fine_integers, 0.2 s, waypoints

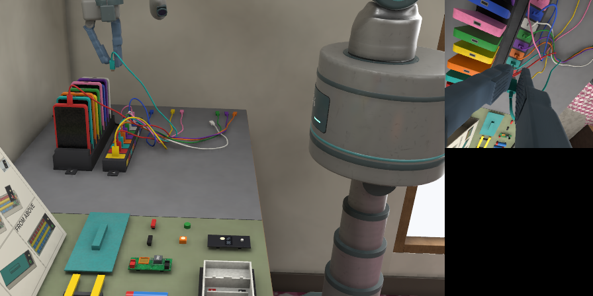R 664 -42 229, -8 6 -99, -99 -11 7, 10. Base. Camera 444 1160 539, -4 -91 -40, -100 2 4
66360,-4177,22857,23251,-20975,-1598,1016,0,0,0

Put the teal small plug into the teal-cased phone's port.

72293,2616,22093,24060,-21748,-3571,0,4,5,7
